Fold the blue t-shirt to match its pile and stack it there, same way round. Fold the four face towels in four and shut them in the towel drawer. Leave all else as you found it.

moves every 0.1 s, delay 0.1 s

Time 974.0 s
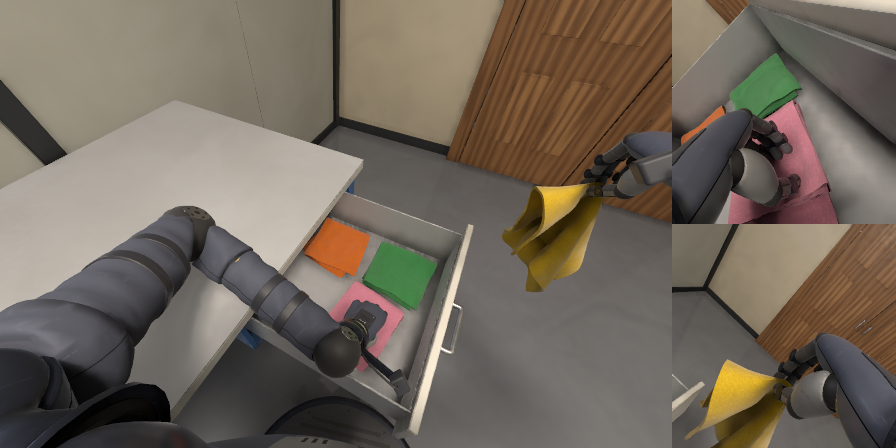C550 R598570325507594533521466592000t516545622i521560626m504560625r487553621l472555609e640549225 L520659301503600503446504416026t515474625i521433625m504433625r487432621l472430609e438591320 E512550

L488503499m499498501
L494503499500499501500
L498503500
Lt500507500
hold
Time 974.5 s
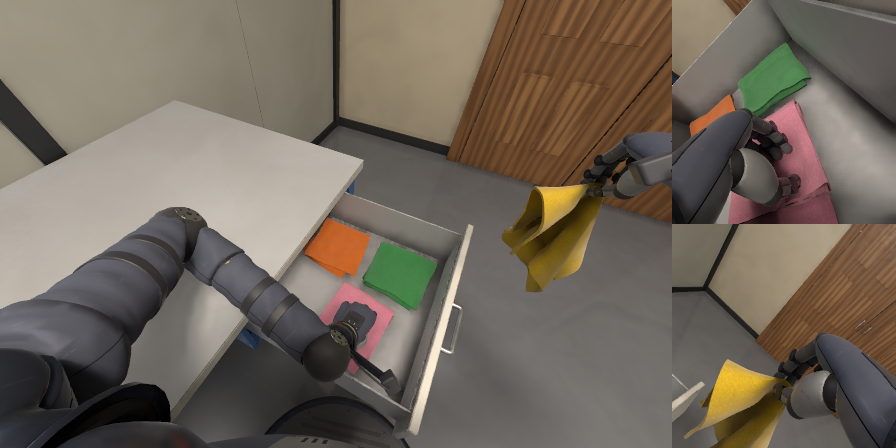C550 R598570325507594533521466592000t516545622i521560626m504560625r487553621l472555609e640549225 L516659301502600503450504414026t515474625i521433625m504433625r487432621l472430609e436591320 E512550

Li500497500m500498501
hold
Lt500505501i500499500m500499500r500502500l500502500
L498502500t500497500i500503500m500501500r500506500l500506500
L493502501500498500500t501492499i500505499m500503499
L486503504500497500500t501491498i500506499l500504500
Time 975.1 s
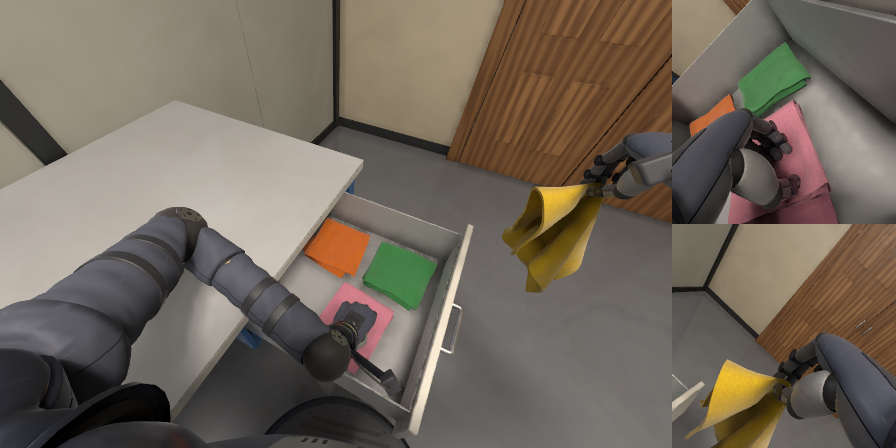C550 R598570325507594533521466592000t516545622i521560626m504560625r487553621l472555609e640549225 L516659301502600503450504414025t515474624i521434625m504434625r487435621l472433609e435591320 E512550

L482503505500497500500t500495499r500503500l500503500
L481502505500497501500t500499500i500502500
L481502506499497501500t499502501i500500501r500502500
L480502509t499502501r500502500l500501500e481491499
L479502510500499500500t499502501m500501501r500502500l500501500e480489499
